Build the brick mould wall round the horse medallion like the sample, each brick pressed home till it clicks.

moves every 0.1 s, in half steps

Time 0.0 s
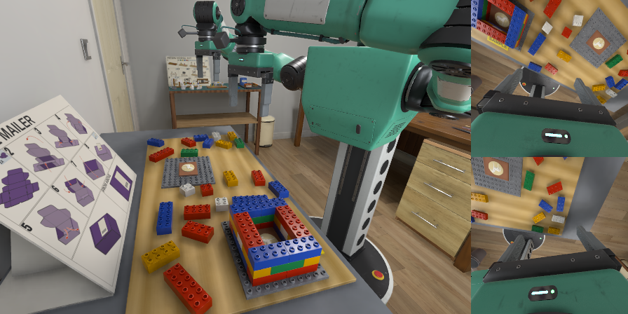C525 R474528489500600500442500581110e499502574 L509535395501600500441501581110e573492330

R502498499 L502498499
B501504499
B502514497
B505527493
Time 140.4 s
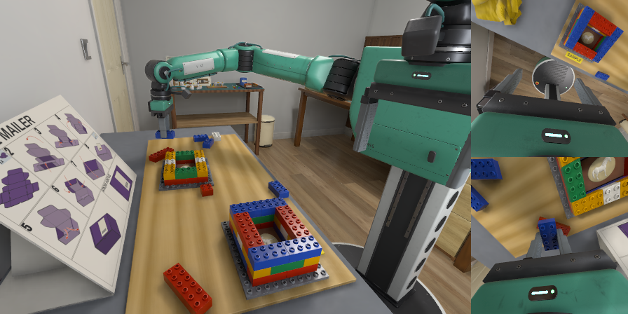C525 R440574453499600501500501400030e511508512 L558535322501600500450501586110e619497256

R561492414500472498500
R550508430498476498500e486492477
R538522450498480500500
R521526473
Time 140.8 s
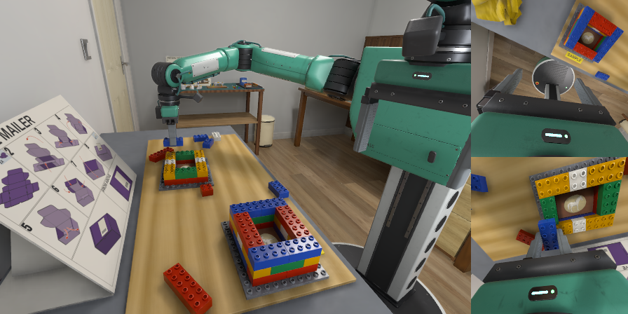C525 R450575438500600500518501402030e509507509 L558535322501600500450501586110e619497256

R507522493500496500500
R502512500
hold
hold
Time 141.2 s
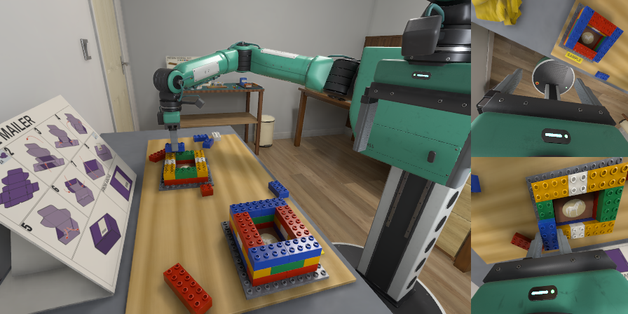C525 R451579437500600500520500402030e508508508 L558535322501600500450501586110e619497256

hold
R502504498
R502510498
R502514500
R502514500
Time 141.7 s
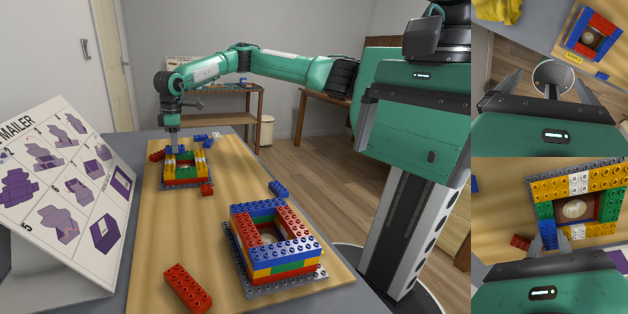C525 R451581437500600501520501402030e508509508 L558535322501600500450501586110e619497256

hold
hold
hold
R502520498
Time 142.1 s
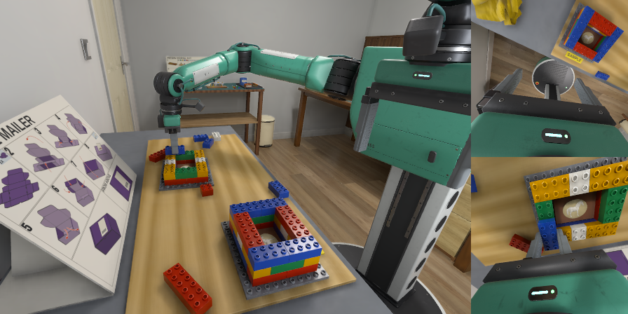C525 R450581437500600500520501402030e508509508 L558535322501600500450501586110e619497256

R504532499
R504538501
R504540501
R504542501
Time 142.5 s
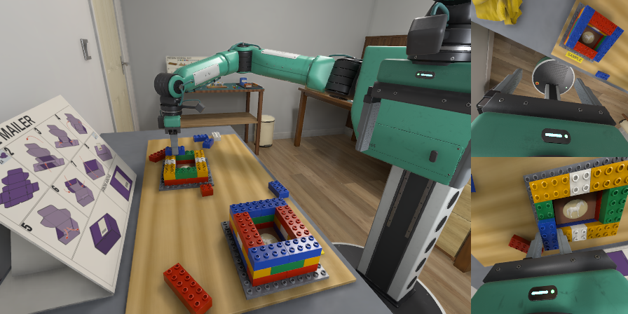C525 R450582437499600500520500402030e508509507 L558535322501600500450501586110e619497256

R504538501
R504522501
R504506503
R504502503
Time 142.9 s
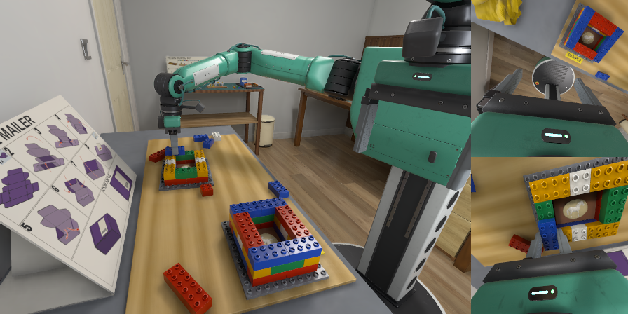C525 R450582437499600500520500402030e508510508 L558536322501600500450501586110e619497256

hold
hold
hold
R504502501500500498516
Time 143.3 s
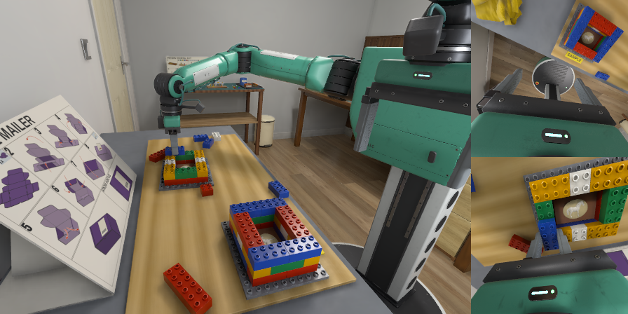C525 R450582437499600500520500402030e508510508 L558535322501600500450501586110e619497256

hold
R504500501
R504496499500500500500
hold
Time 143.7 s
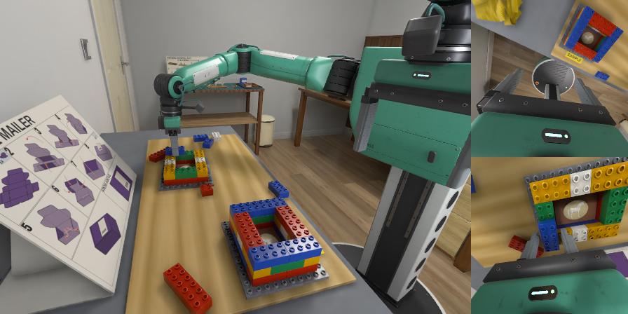C525 R451582437500600500520500402046e508510508 L558535322501600500450501586110e619497256

R502498500
R502498500
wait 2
R502480498
R503462505e504486503
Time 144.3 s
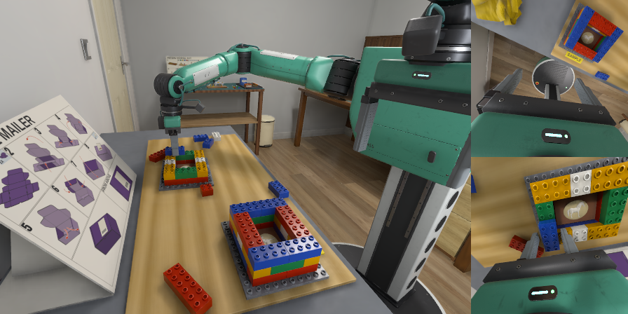C525 R451582437500600500520500402046e508509508 L558535322501600500450501586110e619497256

R510448532500496500500e520488526
R518448566500494500500e536498549
R521468593500494500500e549516566
R525492606500492500500e554528569
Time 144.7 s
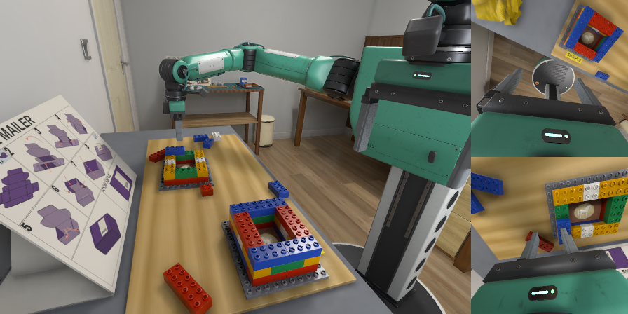C525 R453572449500600500523500403046e515509518 L558535322501600500450501586110e619497256

R526510613500492500500e562536570
R526512611500492500500e565532565
R527512609502492500500e563534556
R527512609502492500500
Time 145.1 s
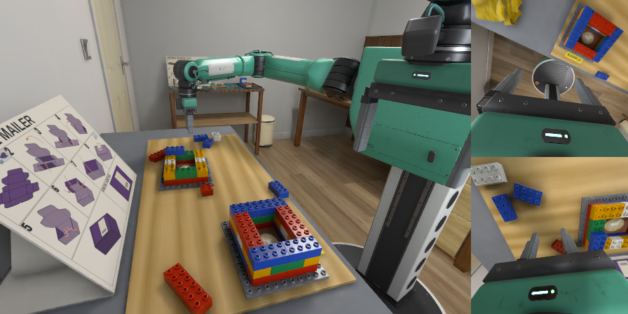C525 R459575472500600500529500404046e530517533 L558535322501600500450501586110e619497256

R524518610500492500500
R524522604500492500500
R521532585
R515538560502496500500
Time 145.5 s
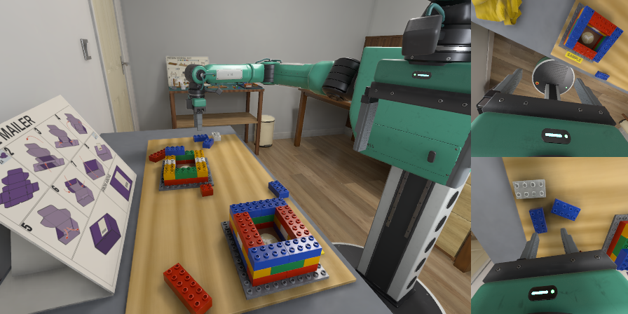C525 R463580494500600499534499406046e543526542 L558535322501600500450501586110e619497256

R509536530
R504526511
R502512500
R502502498
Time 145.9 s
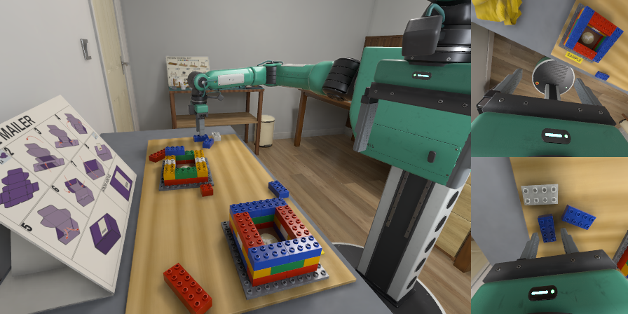C525 R464586498500600500535500406046e546527543 L558535322501600500450501586110e619497256

hold
hold
R504506503
R505514507
R505522507
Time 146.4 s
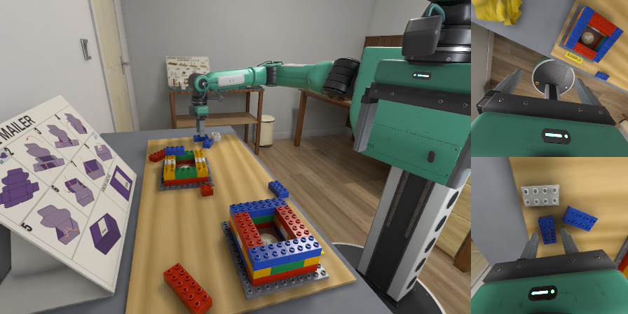C525 R465588498500600500535500406046e546527543 L558535322501600500450501586110e619497256

R504524503
R502520498
R500514498500500500460
R502508498500502500460
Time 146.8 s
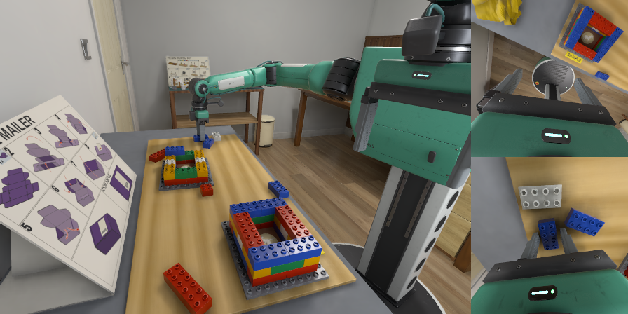C525 R465593499500600500535500406034e546527543 L558535322501600500450501586110e619497256

R502504498500502500466
R502504500500500500500
hold
hold
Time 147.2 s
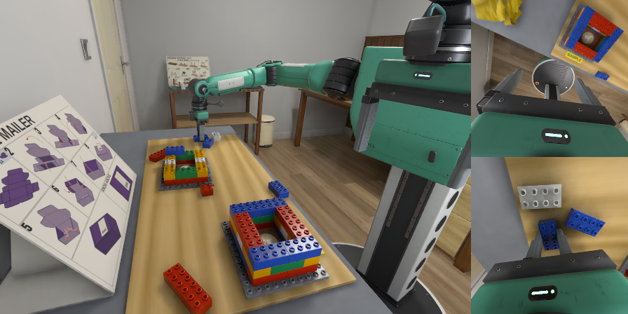C525 R465593499500600500535500406030e545526543 L558535322501600500450501586110e619497256

R502486500
R503464496
R504432480500504500500
R506412458500506500500
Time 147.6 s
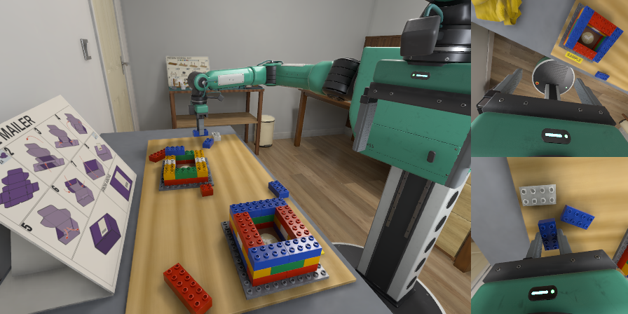C525 R465586497500600500534500406030e546526543 L557535322501600500450501586110e619497256

R505420430502506500500
R505440405502506500500
R507462394500508500500
R508472388498508500500
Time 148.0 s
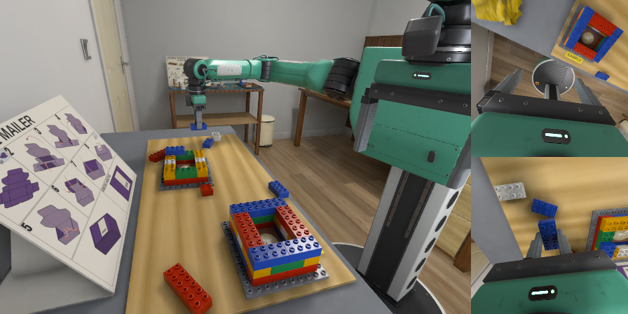C525 R465573477500600501528501404030e537522538 L558535322501600500450501586110e619497256

R509478384498508500500e440460452
R507480383500508500500e433456445
R507482383500506502500e436456441
R508490390500506500500e438462438
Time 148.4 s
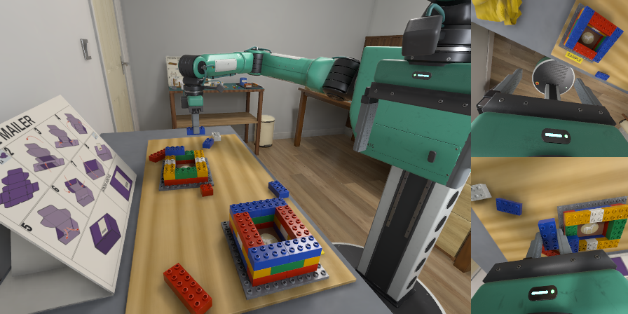C525 R466570455500600501524501403030e524513527 L558535322501600500450501586110e619497256

R506504410498506500500e449470444
R504520432498506500500
R503526462
R502522488
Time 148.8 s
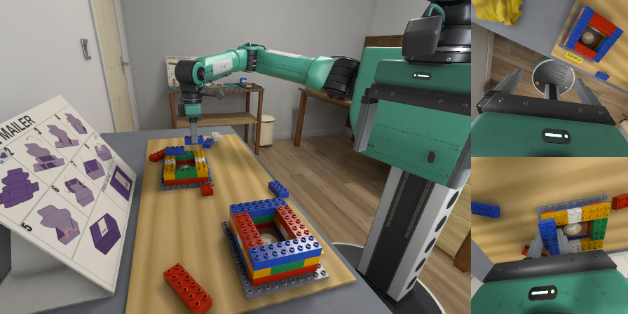C525 R467574440500600501520500402030e516509518 L558535322501600500450501586110e619497256

R502514500
hold
hold
hold
R502508498
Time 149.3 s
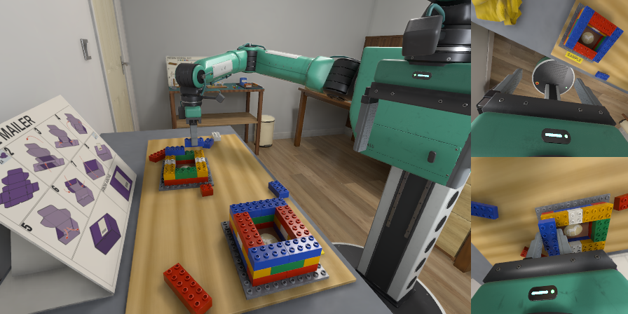C525 R466575440500600500520500402030e516510518 L558535322501600500450501586110e619497256

R502520498
R500524498
R500520498
R500516498
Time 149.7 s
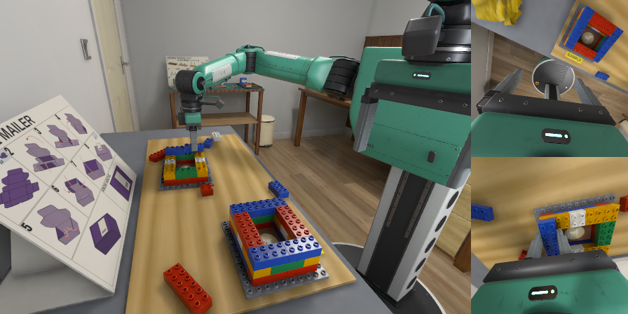C525 R466580440500600500520500402030e515511518 L558535322501600500450501586110e619497256

R502514500
R502508500
hold
hold
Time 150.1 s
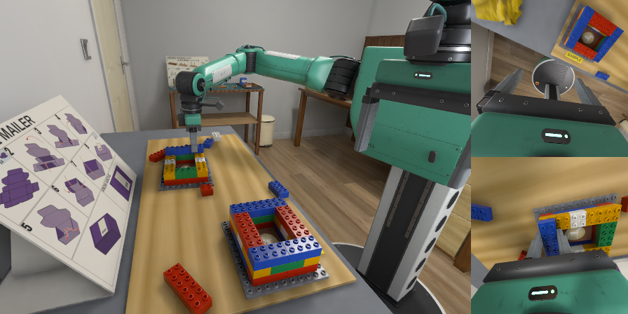C525 R466581440500600501520501402030e515511517 L558535322501600500450501586110e619497256

R502500500
R502494500
R502492502
hold
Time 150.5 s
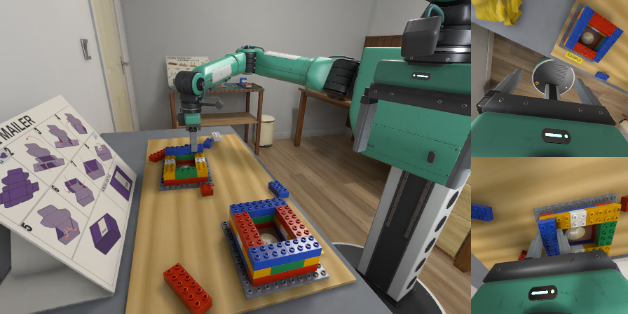C525 R466580440500600500520500402030e515511518 L558535322501600500450501586110e619497256

R502502500
R502510498
R502508498
hold
hold
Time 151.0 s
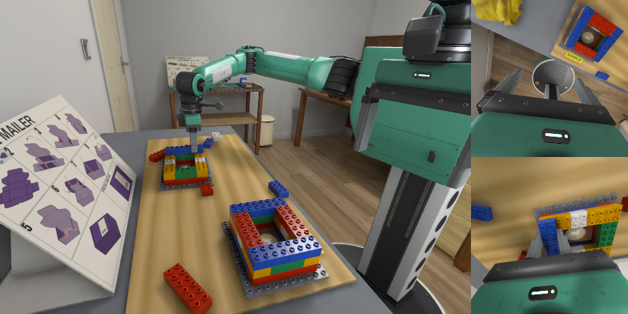C525 R466581440500600500520500402030e515511517 L558535322501600500450501586110e619497256

R502520500
R502532500
R502536500
R504540501
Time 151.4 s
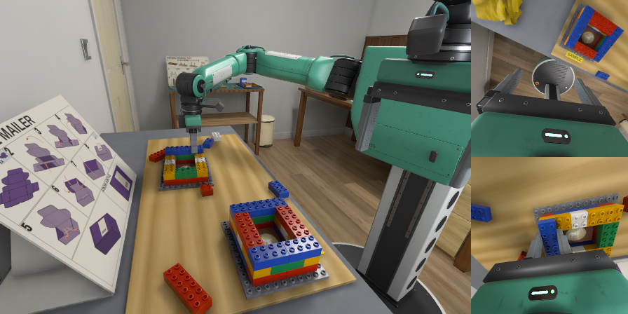C525 R466582440500600500520500402030e514511517 L558535322501600500450501586110e619497256

R504542501
R504538501
R504522501
R504506503
